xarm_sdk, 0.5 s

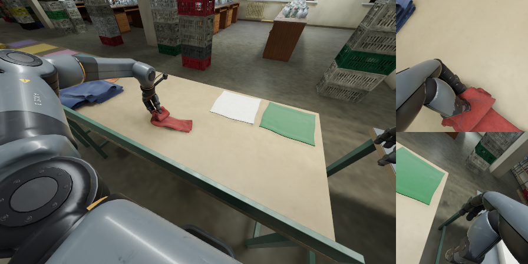R 529 -365 1000, 0 0 -100, 94 -33 0, 70, tips 17 4 123, 27 90 125, 6 90 124, -16 90 121. L 563 472 845, -13 -41 -91, -28 -86 42, 4, tips 16 -33 125, 24 -54 126, 6 -54 126, -13 -48 121. Base. Head 24 48. Camera 122 32 1314, 61 27 -74, 41 -91 0
right.set_servo_cartesian([529.5, -364.5, 999.9, -179.8, 0.1, 70.5])
right.set_gripper_position(619)
right.move_thumb(16.9, 3.6, 123.2)
right.move_index(27.5, 89.7, 124.6)
right.move_middle(5.6, 90.1, 124.2)
right.move_ring(-16.5, 90.3, 121.2)
left.set_servo_cartesian([562.6, 471.5, 845.1, 154.9, -0.4, -18.0])
left.set_gripper_position(39)
left.move_thumb(15.8, -32.8, 124.7)
left.move_index(24.1, -53.8, 125.6)
left.move_middle(5.6, -53.5, 126.4)
left.move_ring(-12.7, -48.4, 121.0)
base.move(0.0, 0.0, 0.0)
head.move(24.1, 48.0)

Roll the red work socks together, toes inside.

right.set_servo_cartesian([529.3, -364.8, 999.9, -179.9, 0.1, 70.5])
right.set_gripper_position(620)
right.move_thumb(17.0, 3.5, 123.2)
right.move_index(27.2, 90.3, 124.5)
right.move_middle(5.6, 90.3, 124.2)
right.move_ring(-16.2, 90.5, 121.2)
left.set_servo_cartesian([560.1, 450.9, 856.9, 167.7, -0.2, -16.5])
left.set_gripper_position(0)
left.move_thumb(21.8, -74.2, 104.7)
left.move_index(22.0, -31.0, 114.2)
left.move_middle(5.6, -38.6, 118.8)
left.move_ring(-12.2, -48.0, 121.3)
head.move(24.2, 48.0)
